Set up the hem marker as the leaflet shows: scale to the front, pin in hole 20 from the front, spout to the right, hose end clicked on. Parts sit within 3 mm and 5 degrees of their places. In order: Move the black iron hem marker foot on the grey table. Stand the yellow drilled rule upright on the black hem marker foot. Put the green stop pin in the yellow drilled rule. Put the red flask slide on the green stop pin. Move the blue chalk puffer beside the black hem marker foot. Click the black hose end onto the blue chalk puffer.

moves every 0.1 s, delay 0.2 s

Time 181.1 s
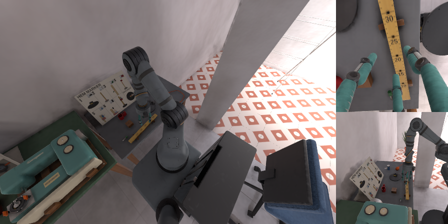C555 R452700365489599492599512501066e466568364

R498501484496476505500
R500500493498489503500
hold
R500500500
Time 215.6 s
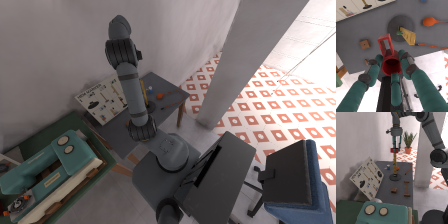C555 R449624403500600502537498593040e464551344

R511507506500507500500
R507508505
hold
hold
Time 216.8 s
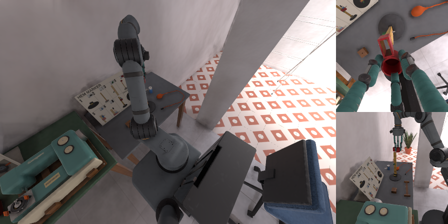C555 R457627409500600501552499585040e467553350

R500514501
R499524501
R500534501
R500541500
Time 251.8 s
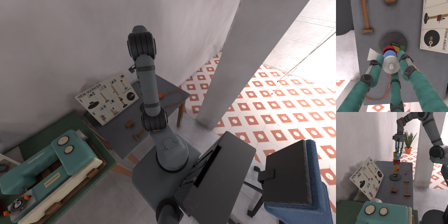C555 R457643409486599498401486497035e478551356

R500526501
R500521501
R500512500
hold
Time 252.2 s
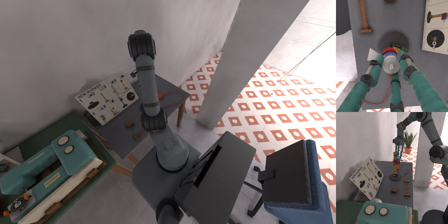C555 R457652410487599498401486497035e477553359

hold
R500500500
hold
hold
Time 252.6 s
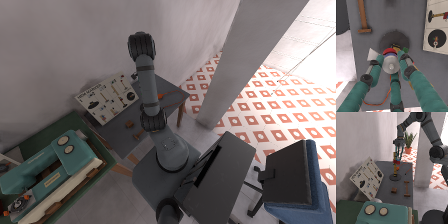C555 R458653410487599498401487497035e477553359

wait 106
R500500500500500500515
hold
hold
hold
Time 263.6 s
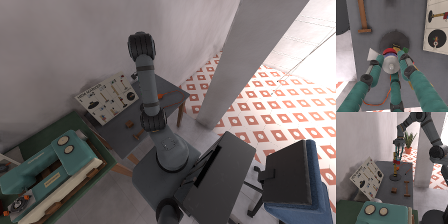C555 R458653410487599498401486497039e477553359

R500499500
R501489500
R504475500
R510472494498501501500
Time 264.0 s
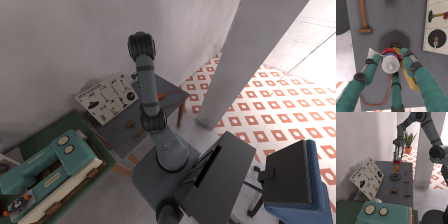C555 R458653409487599498401487497050e477553358

R516479486496503502497
R522498476494505503497
R524517467493507503500
R524528462492509503500
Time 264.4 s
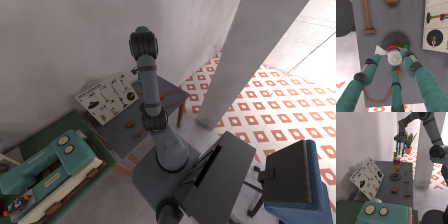C555 R462643406485599496401485500047e482549354

R522530460492509503500
R520530461492509502500
R519532461492510501496
R518536463492510500500e509508509
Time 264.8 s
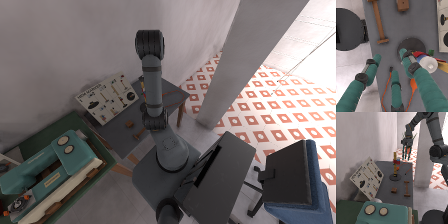C555 R473655389478597487403480514047e488547352

R516539467493510499497
R514543476495509496500
R514547487497508493500
R514549501500506490500
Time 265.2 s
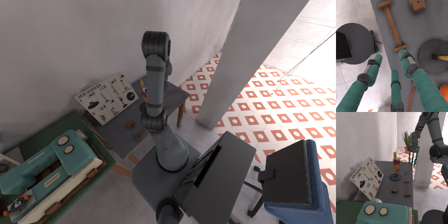C555 R480671374475595480407482531041e492552358

R513549514505505488500
R512544527510503488500
R511537537513502488497
R510526540514501489500
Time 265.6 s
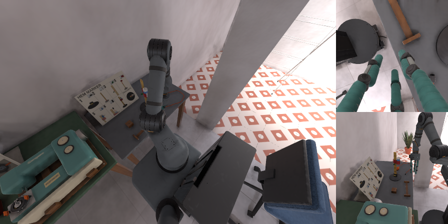C555 R486692376487598484408494539041e491565370

R507516538513501491500e485514502
R505510538513501492500
R504506540515501492500
R505503544516501492500
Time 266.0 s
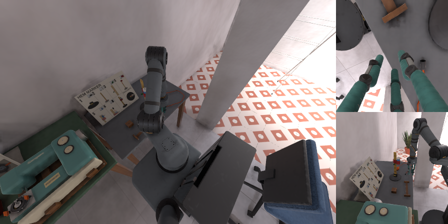C555 R489703392500600502409499541038e485573373

R506499541515501492500
R505497525510501494500
hold
hold
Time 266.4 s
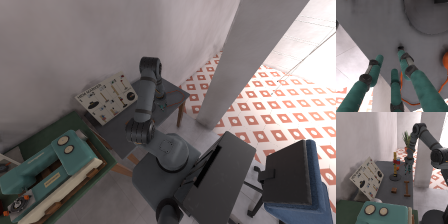C555 R491705408509597521409500542038e479581364

hold
hold
R495512507500502500497
R492524513500504500493
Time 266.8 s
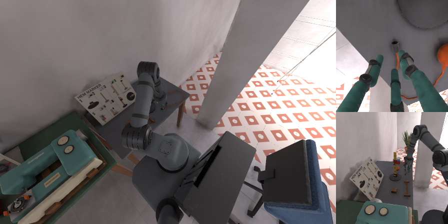C555 R491704408511597523409500542038e478581362

R494527512
R499520507
R501510503
hold
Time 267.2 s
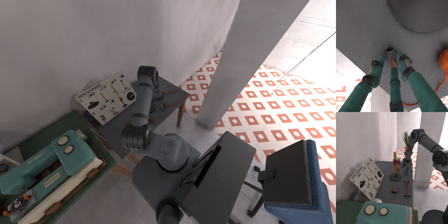C555 R489714412512597522411501545031e477592366

hold
hold
R500500500500500500478
hold
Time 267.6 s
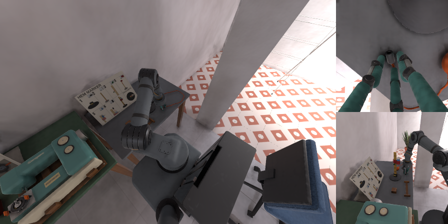C555 R489715413512597523411500545031e476592366

hold
hold
hold
hold
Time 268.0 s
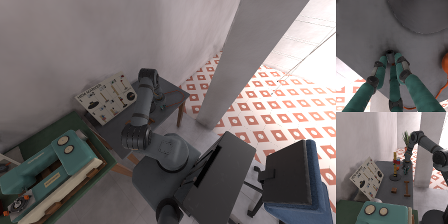C555 R489715413512597523411500545020e476593366

hold
hold
R504491497
R510475492
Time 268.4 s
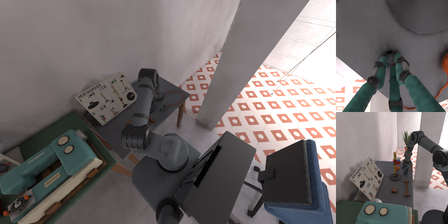C555 R489715413512597523411500545019e476593366

R511472490
R506485494
hold
hold
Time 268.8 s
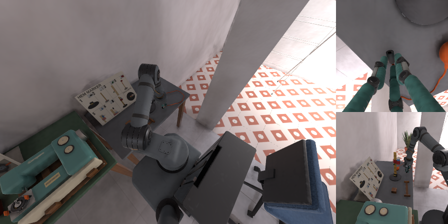C555 R492706410512597523411500545018e479584364

R500500500
R501499499
R501484499505498504500
R501462499512496508500
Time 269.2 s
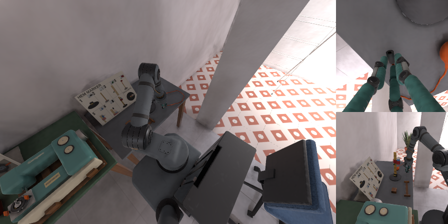C555 R493706410512597523411500545018e479584364

R502447497516496510500
R501445496517496511500
R497446496518497509500
R495446496519498507500
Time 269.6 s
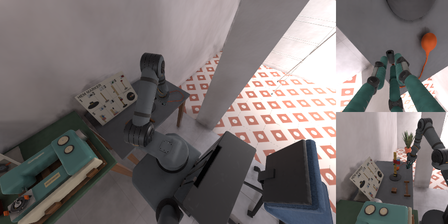C555 R493687409499590543410481538018e487565357

R492447495520500502500e492476455
R490448496520502497500
R488455497519503492500
R486461497519503488500e468500450
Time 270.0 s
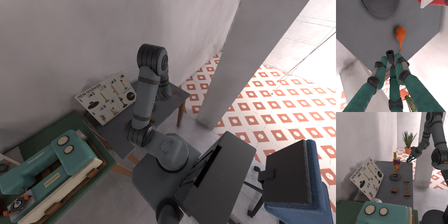C555 R490663407496574567410467530018e485553338

R485469497518504484500e466508459
R484473494517505481500e465510474
R489483495511505484500e472507488
R496494499
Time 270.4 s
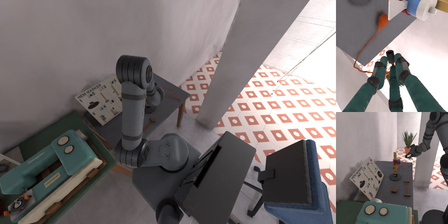C555 R484650406512553584406479527019e472555324

hold
hold
R499500500
hold
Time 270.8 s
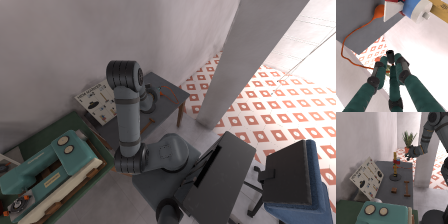C555 R483648405518550585406484529018e469556322

R494496500504501494500
R487490498509502485500
R482487496513503478500
R480488496513504475500
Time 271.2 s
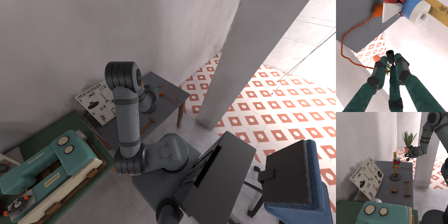C555 R480646405523542588405491529018e464558322

R479490496513504474500
R478491496513503474500
R477492495513503474500
R476493495513503473500
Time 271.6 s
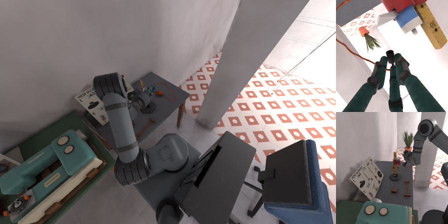C555 R472642403538514592408520534018e448573324

R475494496513502473500
R475495496513501473500
R479499503510500479500
R485504514505500490500
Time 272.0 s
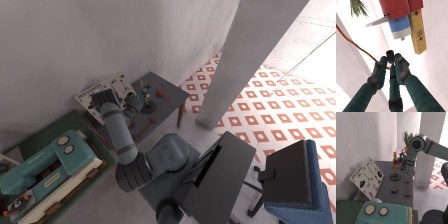C555 R461639401540482590423546544018e437594324

R492506517
hold
hold
hold
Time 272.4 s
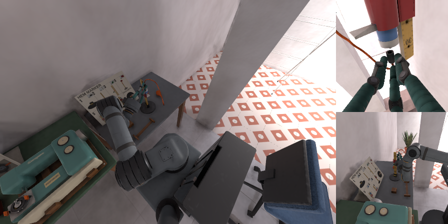C555 R457641406539474589427551546018e435602327

hold
hold
hold
hold
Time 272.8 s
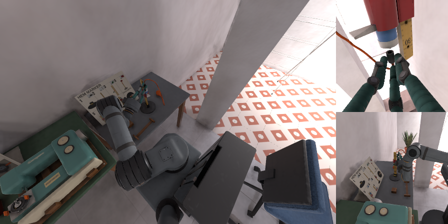C555 R457641406538475589427551546018e435602327

hold
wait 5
R498503499501500499500
R497507498
R497509498
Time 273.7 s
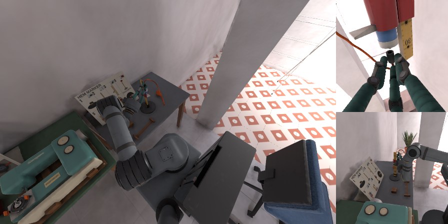C555 R457641406538474589427551546018e435603328

R498508499
R500508500
R501509501
R501511501
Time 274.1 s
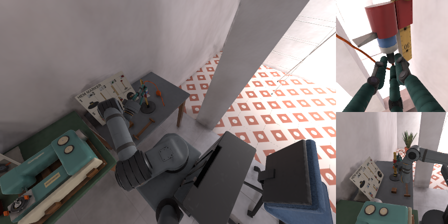C555 R456644406538473588428551547018e434607328

R500512501
R500511500
hold
hold
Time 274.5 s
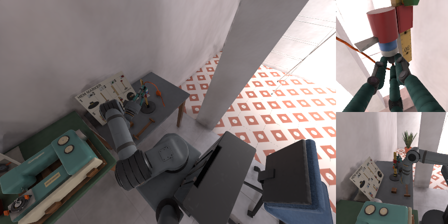C555 R456646406538472588428550547018e434610328

hold
R500501500
R500497500
R500496500
hold
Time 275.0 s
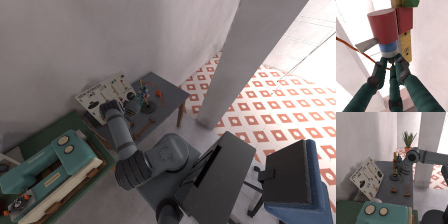C555 R456646406538473588428551547018e434608328

R500499500501500500500
hold
hold
hold
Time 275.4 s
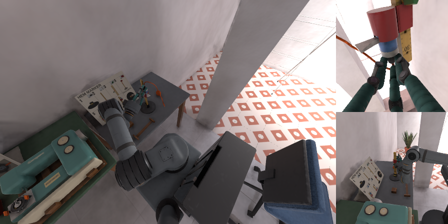C555 R456645406538473588427551547018e434607328

R501501500
R500503500500500500510
R500502500500500500507
R500501500
hold
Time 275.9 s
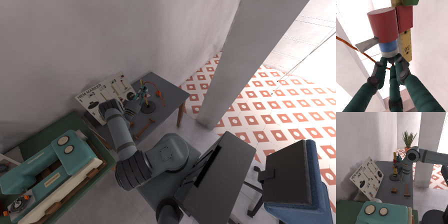C555 R456646406538473588427551547022e434608328

R499501498
R495503489
R490506478500500500515
R488504472
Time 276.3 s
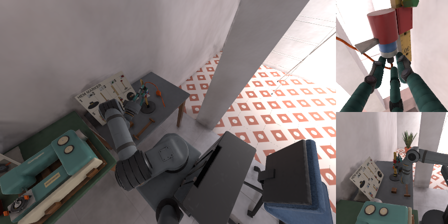C555 R456646405538473588427551547026e434609326

R488501473500500500528
R491499478
R493499482
R496499490
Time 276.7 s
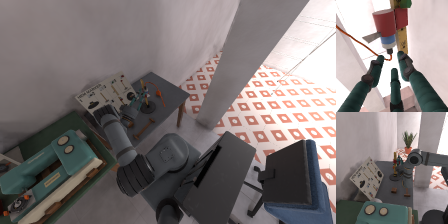C555 R451647394538474589427551546041e430609317

R498499497
hold
hold
R493481495500500500511
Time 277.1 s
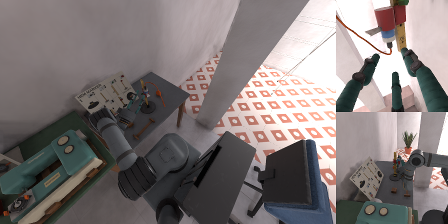C555 R449647390538473589427551546054e429609315

R487461491500500500521
R484453490
R485457491
R491473495
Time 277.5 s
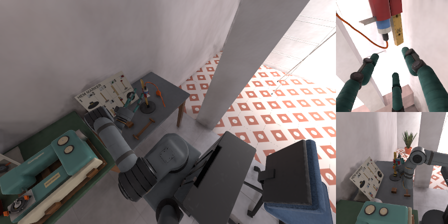C555 R446636388538474589427551546065e427596310

R497491498
hold
hold
hold
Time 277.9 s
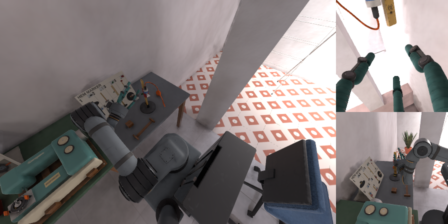C555 R442627386538474589427551546075e427590307

hold
hold
hold
hold
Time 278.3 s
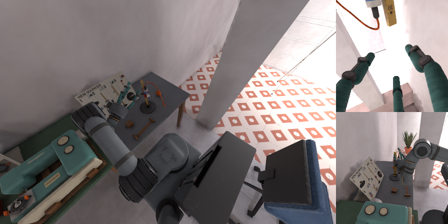C555 R442627386538473589427551546075e427591307

hold
hold
hold
hold
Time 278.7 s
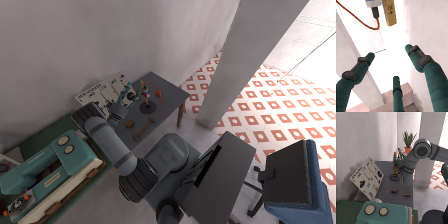C555 R442627386538473589427551547075e427591307

hold
hold
hold
hold
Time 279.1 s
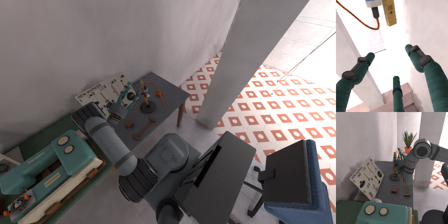C555 R442627386538473589427551547075e427591307

done
